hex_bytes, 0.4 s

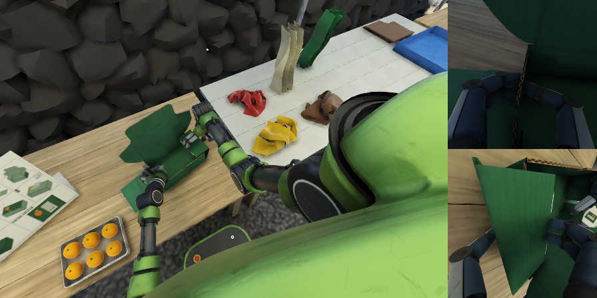R -160 818 483, -49 78 -39, -55 -62 -56, 71, tips 0 -45 145, 12 45 135, -12 42 134. L -358 830 357, -58 58 57, 71 3 70, 0, tips 0 5 127, 12 -8 131, -12 -9 130. Base. Head -29 60. Camera 1670, 0 87 50, 100 0 0

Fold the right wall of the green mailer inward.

7FE7A98207DC8047FF7EC80072A80F80086A824800877823800800800800800800FFF8008008008007F680F800800800800800800800800
